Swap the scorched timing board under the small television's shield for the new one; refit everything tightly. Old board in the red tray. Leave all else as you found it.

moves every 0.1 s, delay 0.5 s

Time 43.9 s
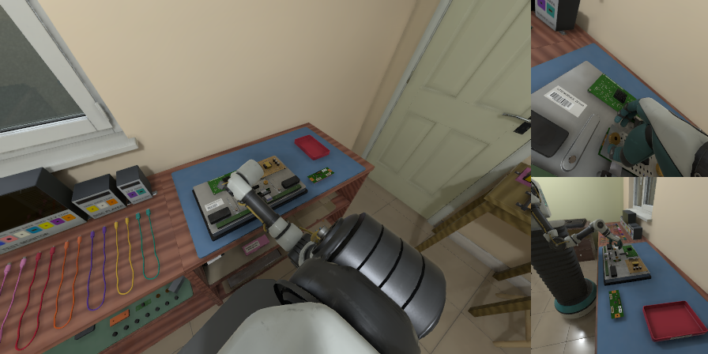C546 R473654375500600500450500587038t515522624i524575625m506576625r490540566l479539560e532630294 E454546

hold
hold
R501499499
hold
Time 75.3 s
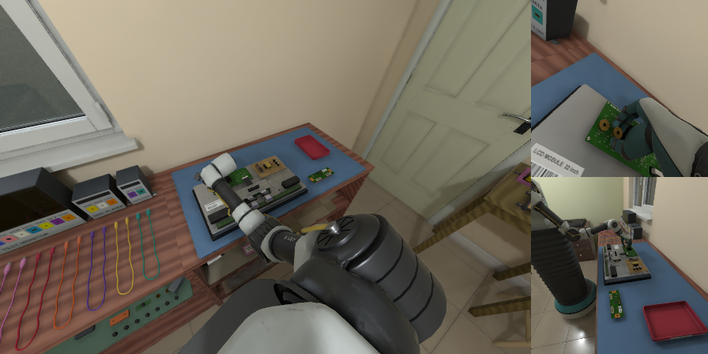C547 R448659390500600499450501586014t515533624i524563625m506562625r490543556l478542551e503621303 E454546

Rt500497500i500503500m500503500
Rt500495500i500505500m500505500
Rt500488500i500510500m500510500r500498504l500498504
Rt500487500i500507500m500511500r500499504l500499503
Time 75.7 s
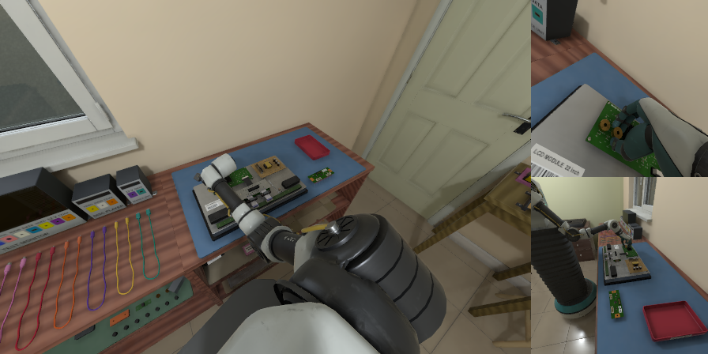C546 R448660391500600500450500586015t515533624i524563625m506562625r490543556l478542551e503621303 E454546

Rt501488500i500504500m500509500r500498507l501498506
Rt501492500m501506500l501499503
Rt500499500r500500504l500500502
R500497499t500503501i500500501r500500502l500500502
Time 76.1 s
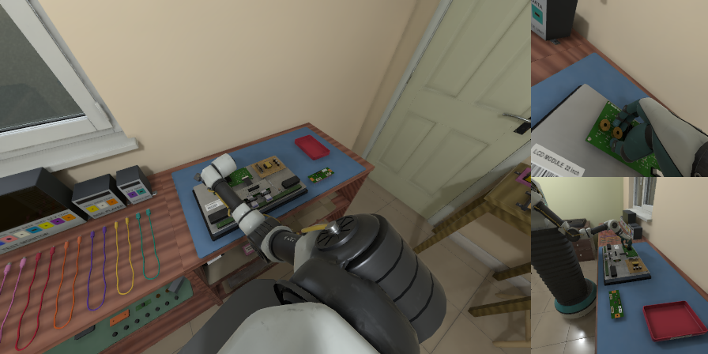C546 R448660391500600500450500586021t515530624i524567625m506566625r490543556l478542551e503621303 E454546

R500491499m500500501r500500502
R500483499t500503501m500498501
R500478499t500502500m500496500r500500502l500500502
R500479499
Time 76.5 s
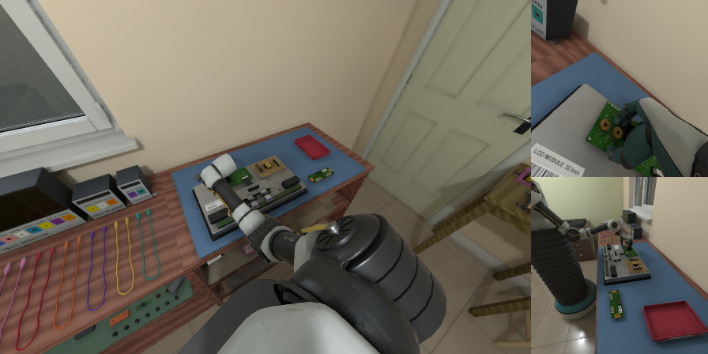C546 R448660390500600500450500586042t515517624i524572625m506576625r490541563l479539556e503621303 E454546

R500486499
Rm500499500
hold
hold
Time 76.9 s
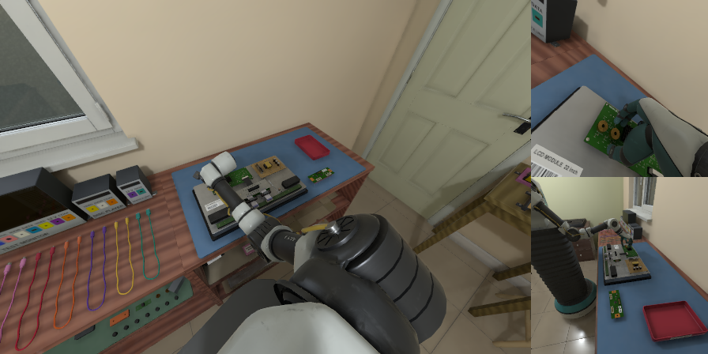C547 R448656390500600500450500586038t515520625i524572626m507576626r490541565l478539558e503621304 E454546

R507491497t500504499i500497499m500499499
R517485495t501514497i499492498m499494498r500500498l501500499
R534486492t500505499i500497499m500498499r500499500l501500500
R548494489t501513497i499493499m500494499r500500498l501500498
R557498488t499499501i500501501m500500501r500500501l500500501
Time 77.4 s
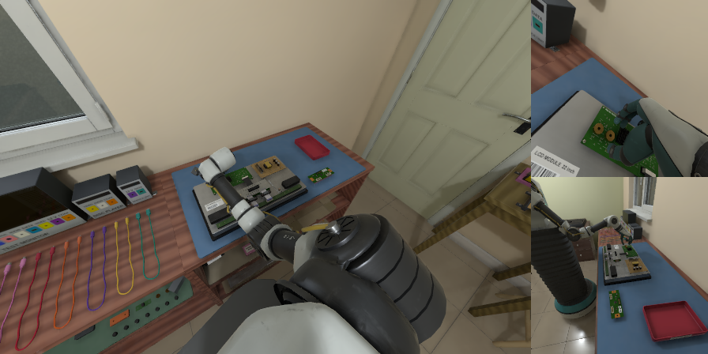C547 R448652390500600500450500586036t515521625i524572626m507573625r490541566l478539559e503620304 E454546

R558499488t500509498i500496499m500496499r500500498l500500499
R558498489t499491502i501504501m500502501r500500501l500500501
R555499489
R541503491m500502502
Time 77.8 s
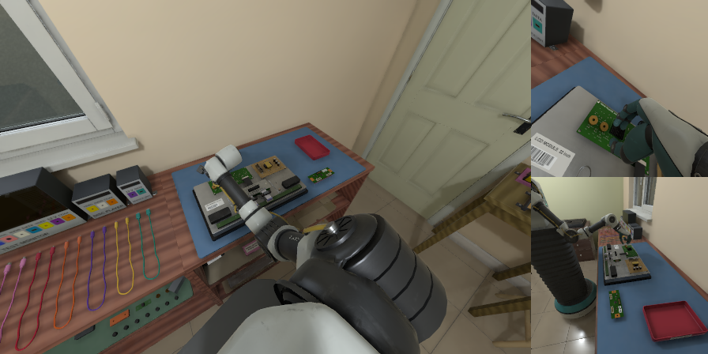C546 R456649389500600500450500587023t516530623i523567624m506569624r490540566l479539559e509622304 E454546

R526508493
R511507496
R503503498
hold
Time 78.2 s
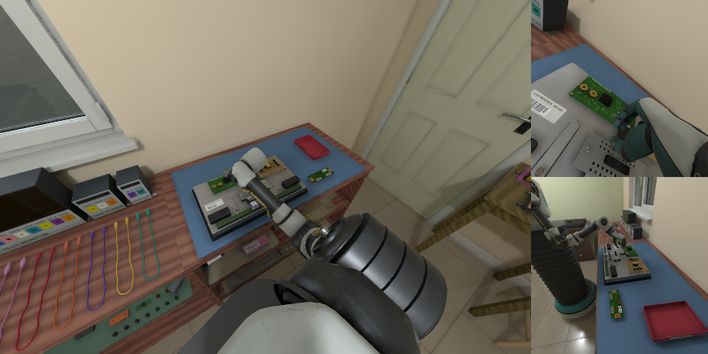C547 R478649385500600500450500586020t516532623i524566625m506567624r490540565l479539559e534625304 E454546

hold
hold
R500503499
R500507499
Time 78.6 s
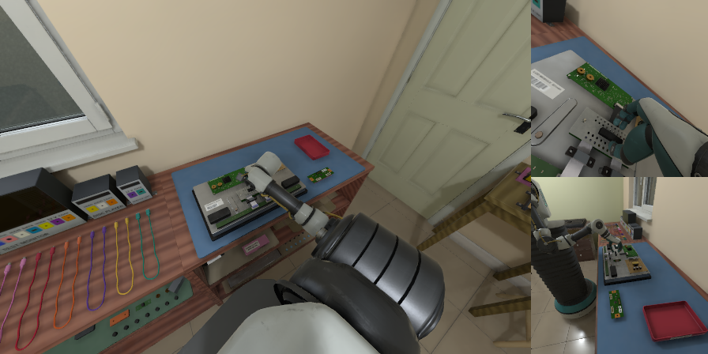C546 R487651382500600500450500586029t515525624i524569625m506569626r490540566l479539559e551621303 E454546

R500509499
R500507499
hold
hold
hold
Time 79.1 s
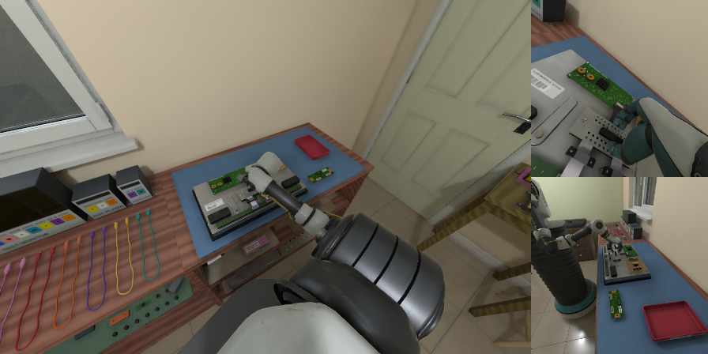C546 R488652382500600500450500586029t515525624i524569625m506569626r490540566l479539559e552621303 E454546

Rt500505500i500495500m500494500
hold
Rt500505500i500495500m500494500
Rt500504500i500495500m500494500
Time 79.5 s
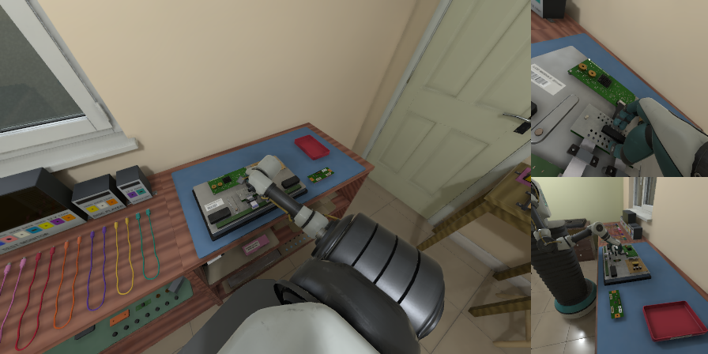C546 R488655382500600499450500586029t515525624i524569625m506569626r490540566l479539559e551622302 E454546

Rt500504500i500495500m500494500
Ri500495500m500494500
Rt500504500i500494500m500494499
Rt500499500i500494500m500499499
Ri500494500
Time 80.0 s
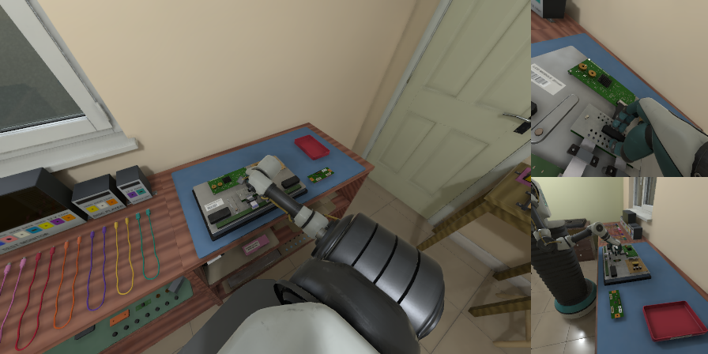C546 R488655382500600500450500586019t515530624i524564625m506563626r490540566l479539559e551622302 E454546

Rt500507498i499497499m499495498
Rt501515496i498495497m499492497r500500497l500500498
Rt502520493i497493496m499490496
Rt502518494i498492496l501500497
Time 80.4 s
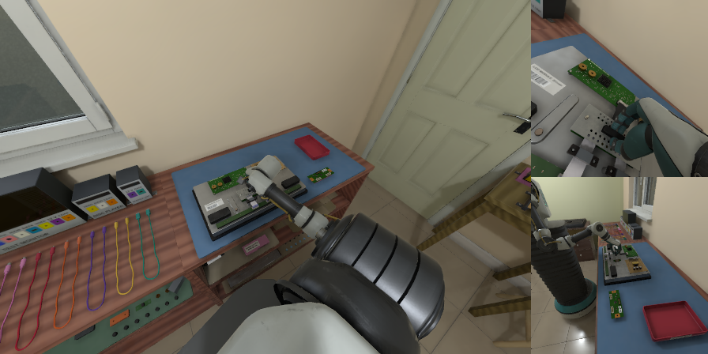C546 R488655382500600500450500586011t515532625i524558626m507558626r490540566l479539559e551622302 E454546

Rr500500497
Ri499491497l501501498
R499495499r500500497l500500498
R499491499
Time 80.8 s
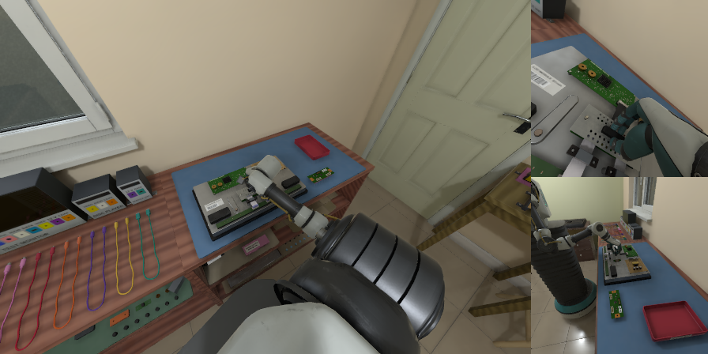C547 R488655382500600500450500586009t515533624i524557626m506557625r490540565l479539559e551622302 E454546

R499487499r500500497l500500498
R500487499
R500491499
Rr499501498l500501498
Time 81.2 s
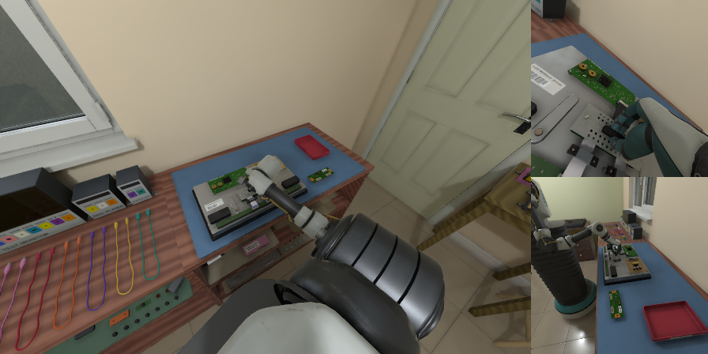C547 R488655382500600500450500586008t515534624i524557625m506557626r490540561l479540556e551622302 E454546

hold
hold
R506493504r500501499l500501499
R515489511
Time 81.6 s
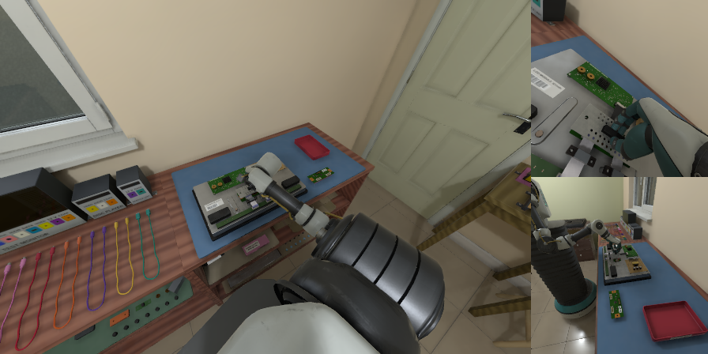C546 R488652382500600500450500586008t515534624i524557625m506556626r491540558l479540553e552621303 E454546

R529489521
R539495529t501517494r500502499
R545498533
R545498534
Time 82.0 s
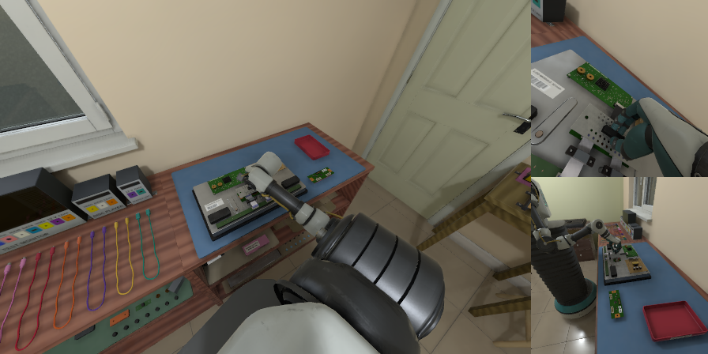C547 R488651382500600500450500586008t515534624i524557625m506556626r490541557l478541552e552621303 E454546

R545497533
R543499532
R537505528
R528513521
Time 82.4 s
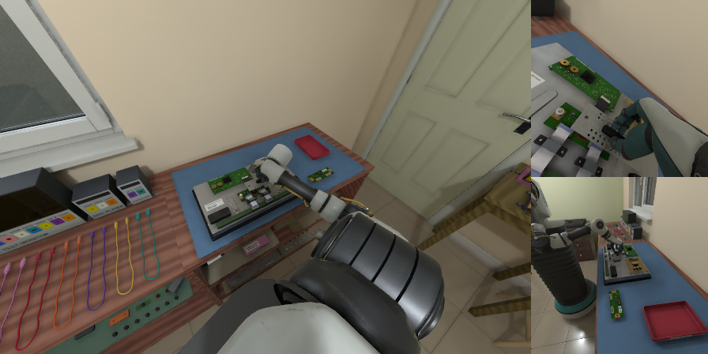C547 R500649391500600500450500586008t515534624i524557625m506556626r490543556l478542551e563612309 E454546

R515522511501499500500
R505527503
R500523499
R499515498
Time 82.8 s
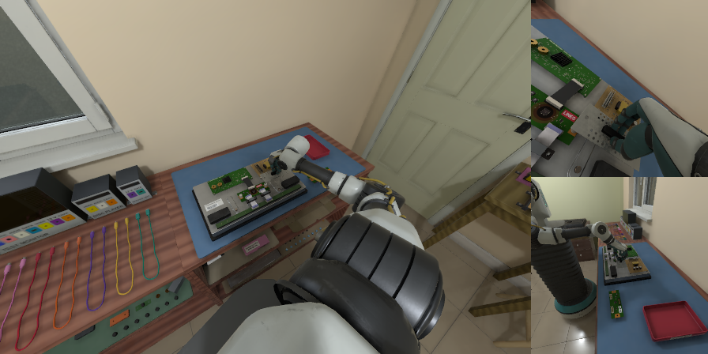C547 R517649404500600499450501586008t515534624i524557625m506556626r490543556l478542551e574596316 E454546

R499507499
hold
hold
hold
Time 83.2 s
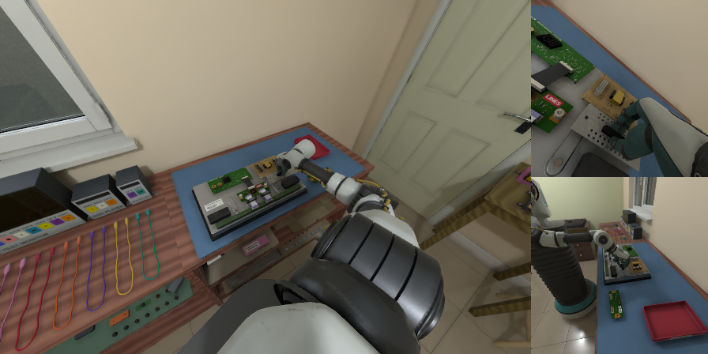C547 R522658408500600500449500586008t515534624i524557625m506556626r490543556l478542551e571599316 E454546

Rt501509497i499495498m500496498
Rt500499500i500499500m500499500
Rt500498500i500502500m500502500
Rt500496500i500505500m500504500
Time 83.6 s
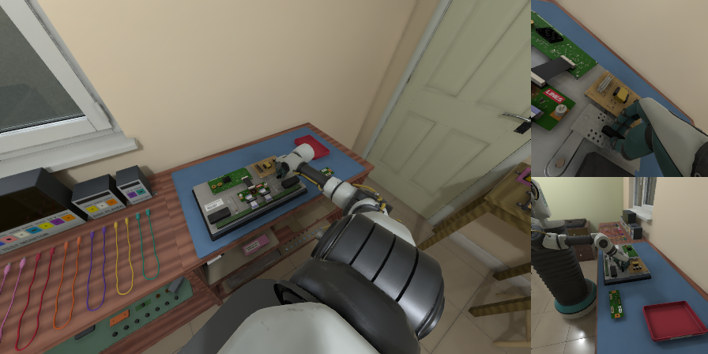C547 R522661408500600500449500586008t515533624i524556625m506556626r490543556l478542551e569602315 E454546

R500499498t500491500i500513500m500513500r500499502l500499501
Rt500491500m500512500r500496504l500500503
Rt500492500i500511500m500508500r500499505l500499504
Rt500497500i499507500r500499503l501497504
Rt500502500r500500506l501498505
Ri499502500
R500492499t500503500m500499500r500500505l500500503
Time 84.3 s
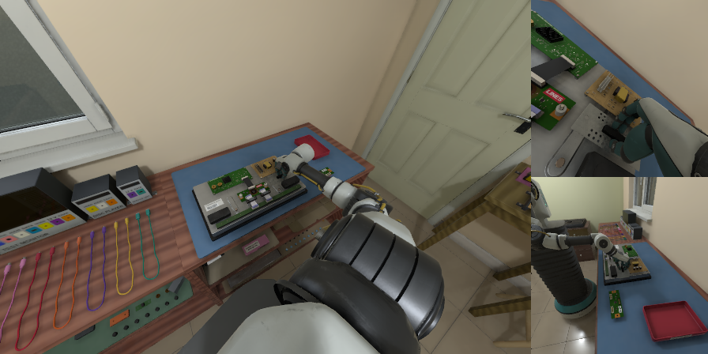C547 R522661408500600500449500586022t515527624i524564625m506564626r490543557l478541551e569602315 E454546

R500480500t501509498i500496499m500495498r500500501l500500501
R495469497t501515497i500492499m500492498r500500497l500500498
R487465490t501516496i500491498m500493497r500500497l501501497
R475472481t499494502i501500501m500504501r500500501l501500501
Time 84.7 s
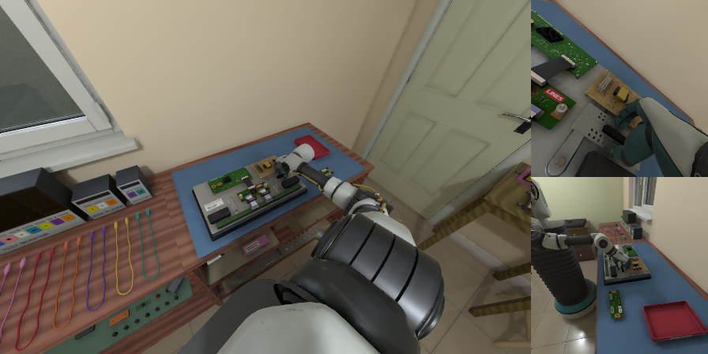C547 R522661408500600500449500586033t515523624i523572625m506569626r490540563l479539557e569602315 E454546

R464484473r500500502l500500502
R455495467499501500500
R452498465i500501500r500500501l500500501
R452498465
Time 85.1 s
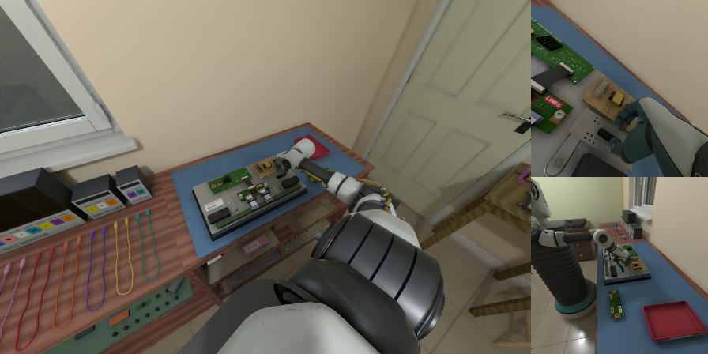C547 R521654408500600500449500586016t516534622i523567624m506564624r490540564l478539558e572598316 E454546

R453498466
R453499465
R452499465
R454500466500500500500
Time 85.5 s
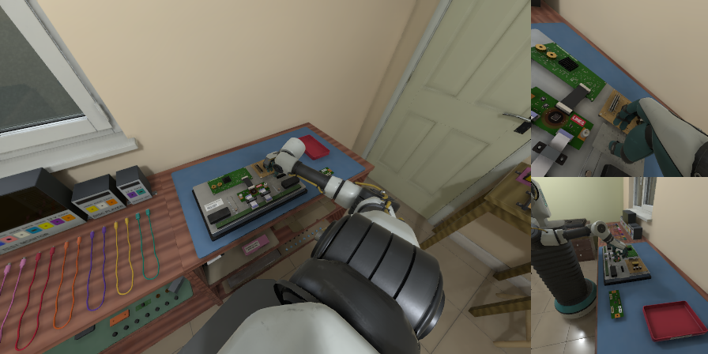C547 R508649398500600500450500586028t514526625i524569626m506569625r490540565l478539559e572600315 E454546

R455501468
R466507475
R480515485
R493518493
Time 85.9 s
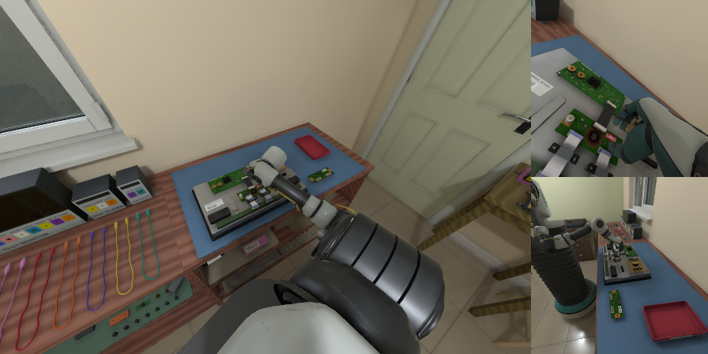C547 R490648385500600500450500587029t514525625i524569625m506569625r490540566l479539559e558616307 E454546

R499511498
hold
hold
hold
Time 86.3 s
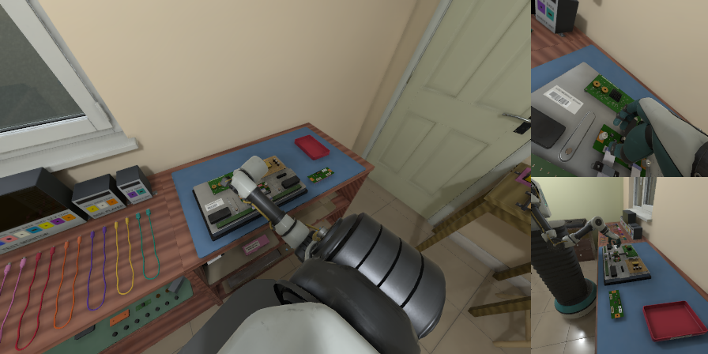C546 R475650374500600500450500587029t514525625i524569625m506569625r490540566l479539559e537628297 E454546

R499503498
R499508497
R500511497
R500508499
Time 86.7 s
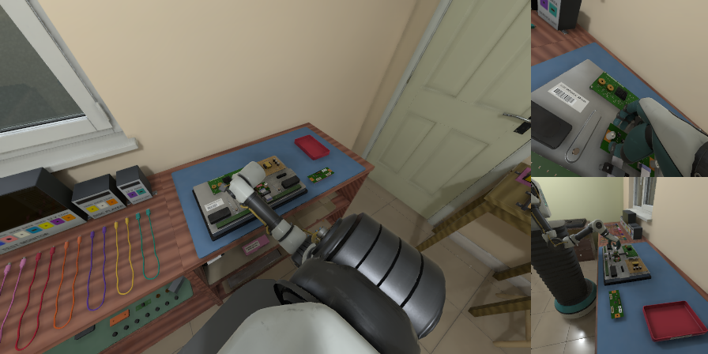C546 R474654374500600500450500587029t514525625i524569625m506569625r490540566l479539559e534630293 E454546

R500504500
hold
hold
R499498499
hold
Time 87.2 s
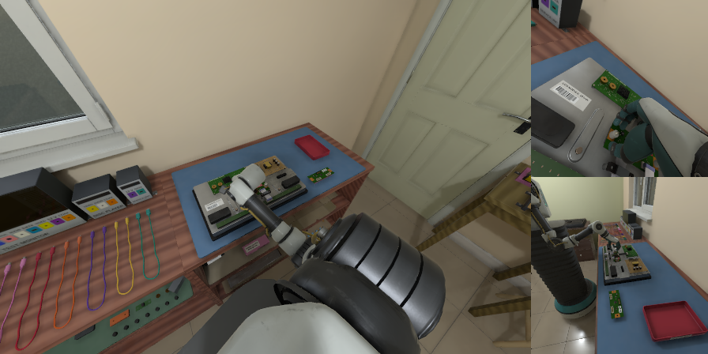C546 R474657373500600499450500587029t514525625i524569625m506569625r490540566l479539559e534630292 E454546

hold
Rt501508499i500496500m500495500
hold
Ri500496500
Rt500504500i500495500m500495500
Rm500495500
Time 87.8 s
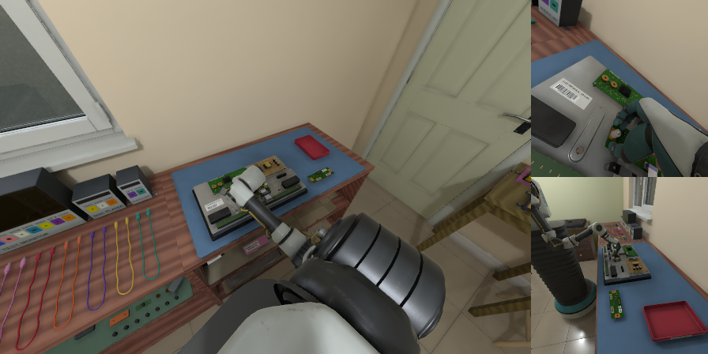C546 R474659373500600500450500587029t514525625i524569625m506569625r490540566l479539559e534630292 E454546

Rt500503500i500495500
Rt500504500i500495500m500495500
Ri500495500m500495500
Rt499500500i500495500m500498500
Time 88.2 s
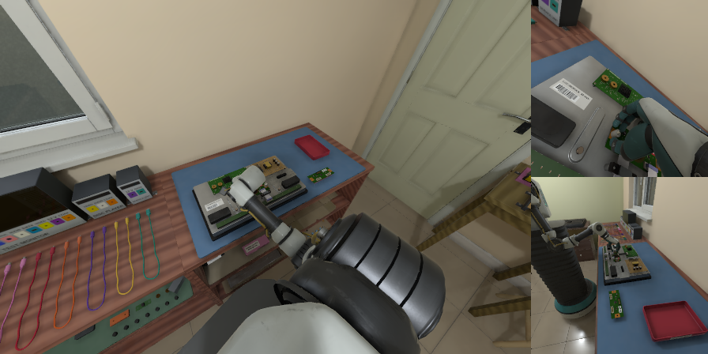C546 R474659373500600500450500587017t515532624i524564625m506564625r490540566l479539559e534630292 E454546

Rt499499500m500501500
Rt500505498i499498499m500498498
Rt501510497i499498499m500495498r500500498l500500498
Rr500500497l501500497
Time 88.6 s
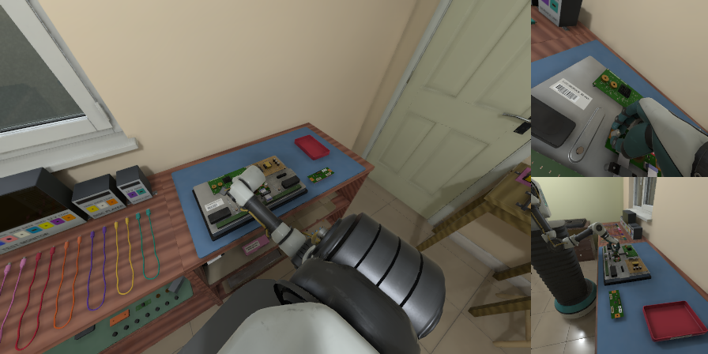C546 R474659373500600500450500587008t516535624i524559625m506559626r490540566l479539559e534630292 E454546

Ri499497499
R500497499t501507498m500495498r500500497l501501497
R500491499r500500497
R500485499l500500498
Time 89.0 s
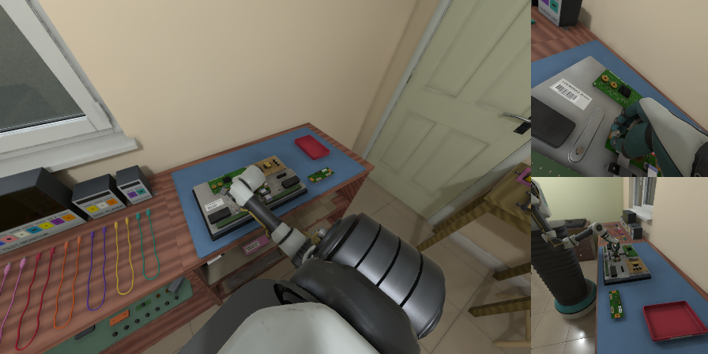C546 R474659373500600500450500587007t515535624i524556625m506558625r490540566l479539559e534630292 E454546

R499480499r500500497l500500498
R499480499
R500486499
Rr499501498l500501498
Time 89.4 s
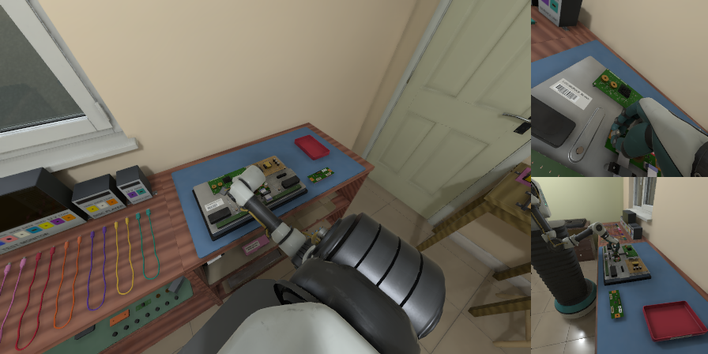C546 R474658373500600500450500587006t515537624i524557626m506558626r490540562l479540556e534630292 E454546

hold
hold
R492493503r500501499l500501499
R484488508
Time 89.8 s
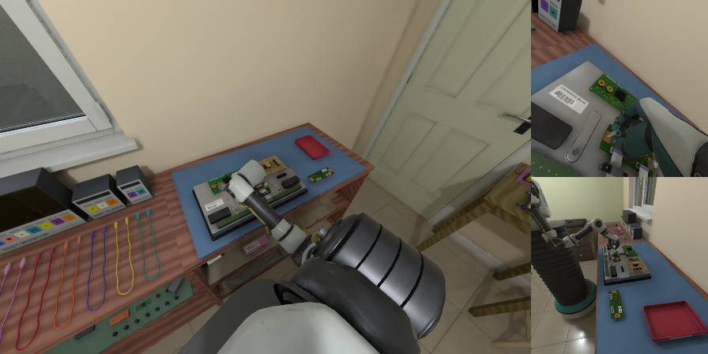C546 R474652373500600500450500587006t516536624i524557626m506558626r491540559l479540553e534630294 E454546

R469489516
R459495522
R452498527
R451498528t500508498r500501499
R451498528t500509497i499496498m500494497
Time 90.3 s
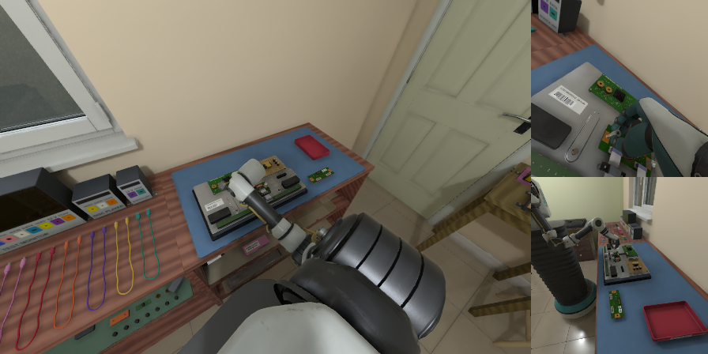C546 R473651374500600500450500587006t516536624i524557626m506558626r490541557l478541552e533629295 E454546

R452499527t501511497i499495498
R456501525
R462506521
R475515514
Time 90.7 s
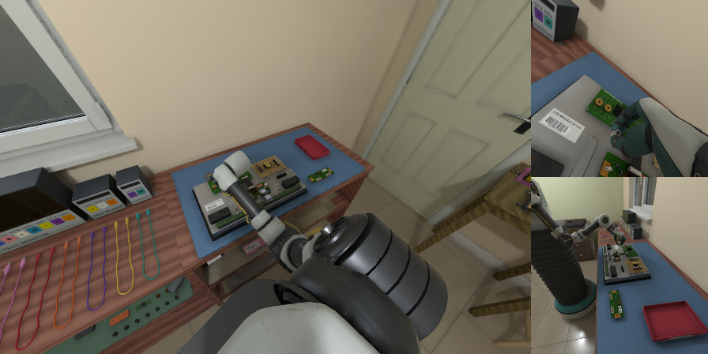C546 R460649382500600499450501587006t516536624i524557626m506558626r490542557l478542551e515626300 E454546

R489523505
R499523500
R501515499t500508497i499496499
R501507499t500507498i500497499m499495498
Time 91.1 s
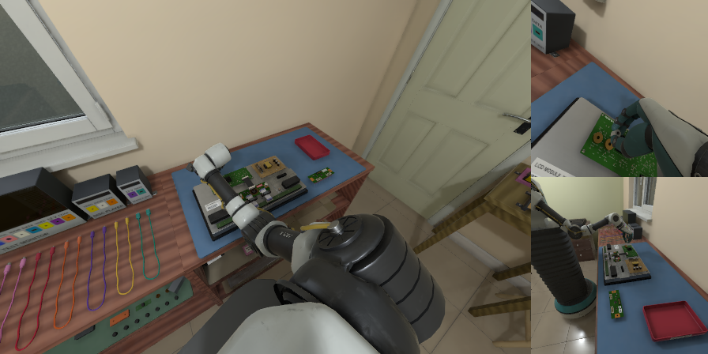C547 R442649393500600499450501586005t516537624i524556625m506557625r490543556l478542551e497616307 E454546

hold
Rm500496498
Ri499498499
hold
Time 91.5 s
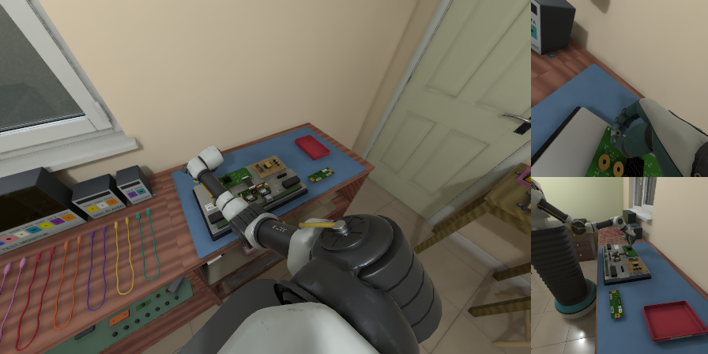C547 R435657396500600499450501586005t516537624i524556625m506557625r490543556l478542551e492611309 E454546

hold
Rt500506498m500497499
Rt500502500i500499500m500499500
Rt500499500i500501500m500501500
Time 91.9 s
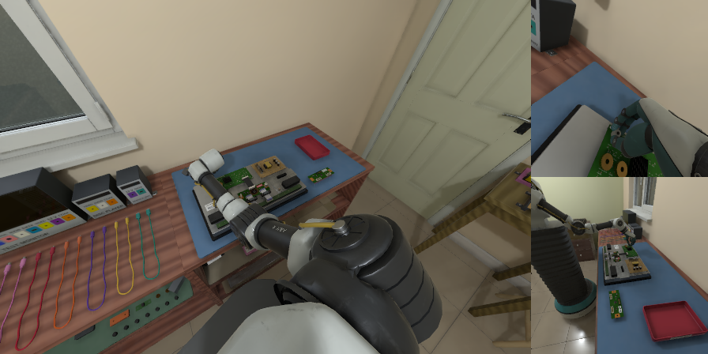C546 R435659397500600500450500586005t516536624i524556625m506557625r490543556l478542551e491611309 E454546

Rt500497500i500503500m500503500
Rt500495500i500505500m500505500
Rt500488500i500512500m500512500r500500503l501498502
Rt500491500i500510500m500509500r500499504l500498505
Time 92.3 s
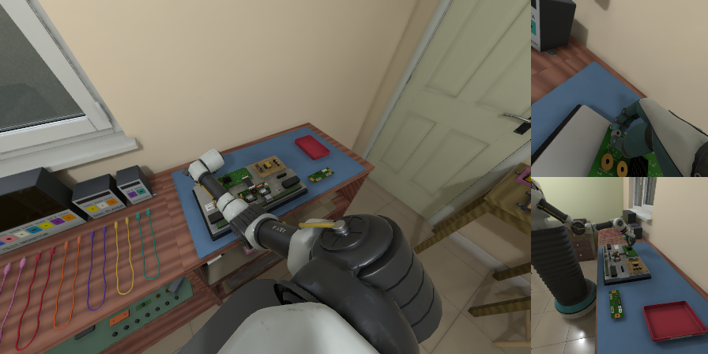C546 R435659397500600500450500586006t516536624i524557625m506558625r490543556l478542551e491611309 E454546

Ri500506500r500498507l500499504
Rm500501500r500499504l500499503
Rr500500504l500500502
R500495499r500500502
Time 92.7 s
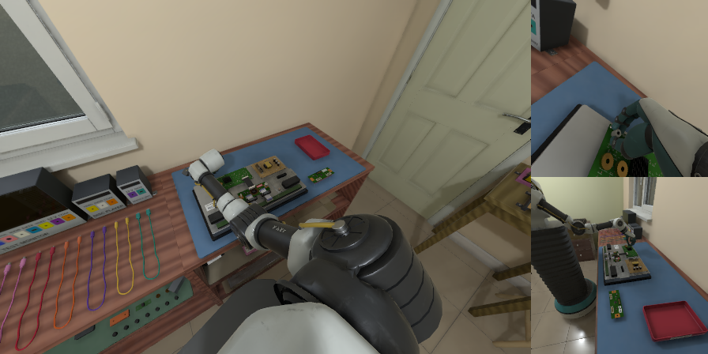C547 R435659397500600499450501586012t516533625i524559625m507561625r490543556l478542551e491611309 E454546

R500484499r500500502l500500502
R503472499r500500502
R517470497r500500502l501500502
R535477495r500499501
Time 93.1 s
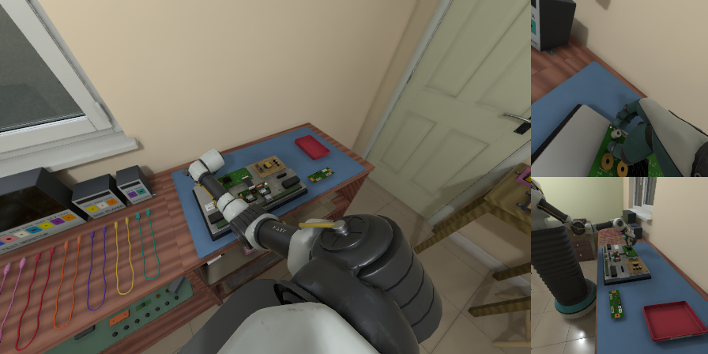C547 R435659397500600500450500586029t515525625i524569625m507569625r490541562l478540555e492611309 E454546

R551488493r500499501
R558493494
R561498493
R560498493
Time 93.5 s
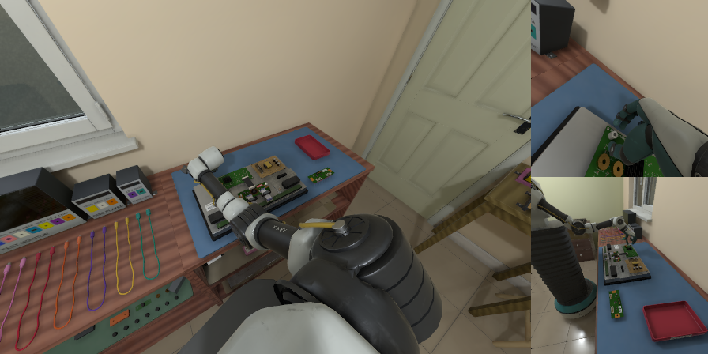C547 R436654397500600500450500586029t515524625i524568625m507569625r490541565l478539558e492611309 E454546

R560499493l500499501
R560498493
R560498493
R561498493
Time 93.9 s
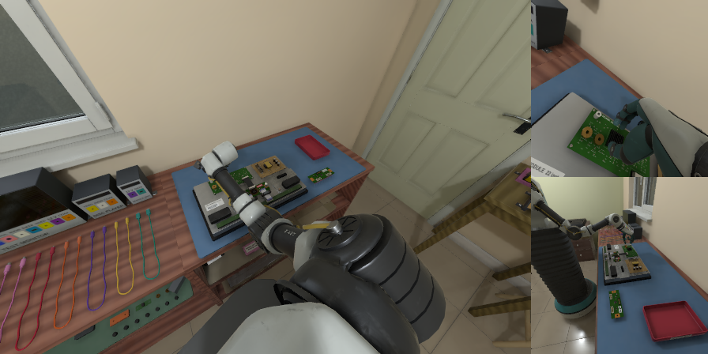C546 R453649395500600500450500587029t515524625i524568625m507569625r490540566l479540559e506619308 E454546

R558499494
R554502494
R536510495
R517517497
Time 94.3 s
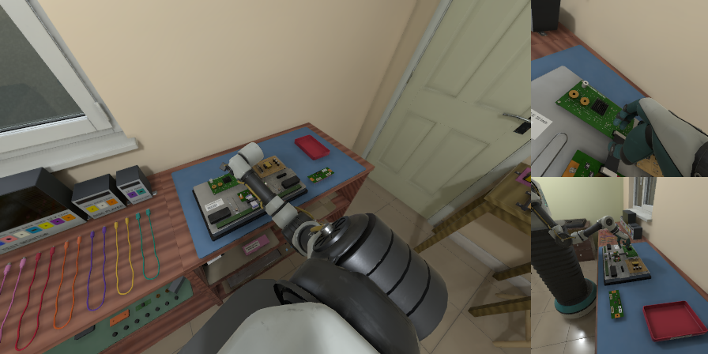C547 R475649393500600500450500587029t515524625i524568625m507569625r490540566l479539560e531622308 E454546

R504515498
hold
hold
hold
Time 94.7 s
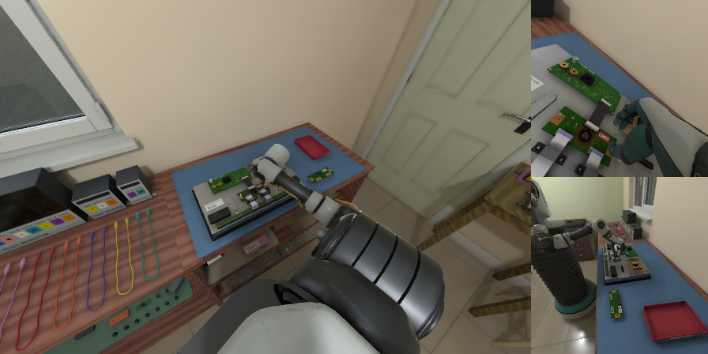C547 R498649390500600500450500586029t515524625i524568625m507569625r490540566l479539560e563612309 E454546

R499504500
R499508501
R499510501
R500508500
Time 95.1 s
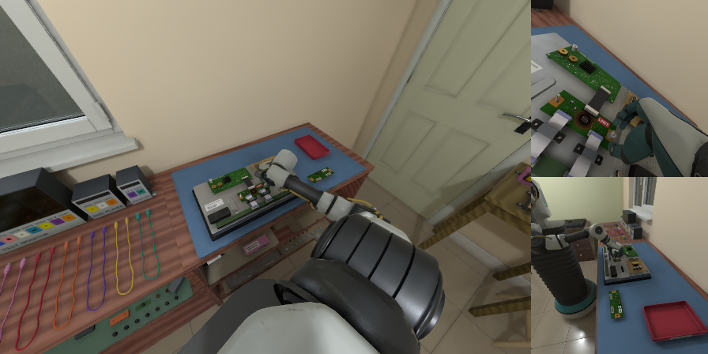C547 R502654389500600500450500586029t515524625i524568625m507569625r490540566l479539560e568610308 E454546

hold
R499501499
hold
hold
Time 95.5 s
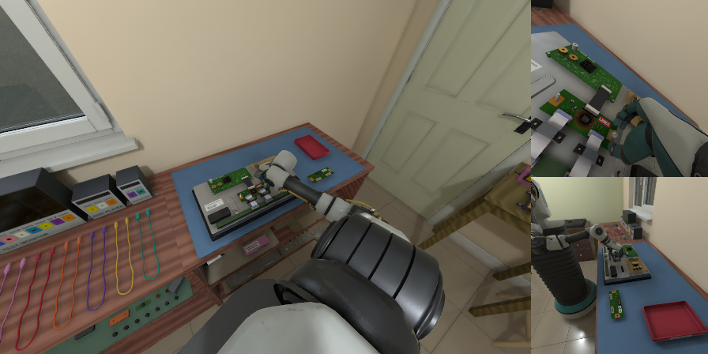C547 R502656390500600499450500586029t515524625i524568625m507569625r490540566l479539560e567611307 E454546

hold
Rt500506500i500496500m500495500
hold
Ri500496500m500495500
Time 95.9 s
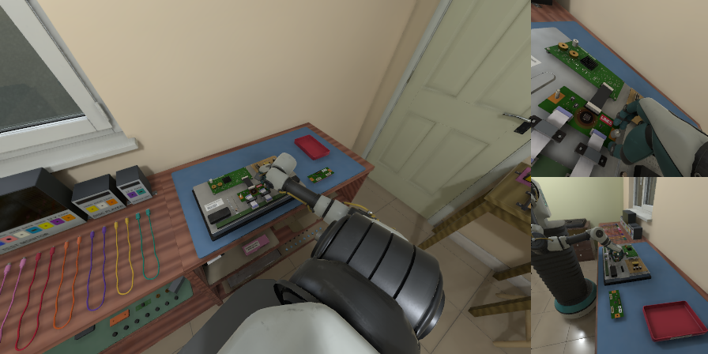C547 R502659390500600500450500586029t515524625i524568625m507569625r490540566l479539560e566612306 E454546

Rt500505500i500496500m500495500
Rt499504500i500496500m500495500
Rt499505500i500496500m500495500
Rt500505500i500495500m500495500
Rt500505500i500495500m500495500
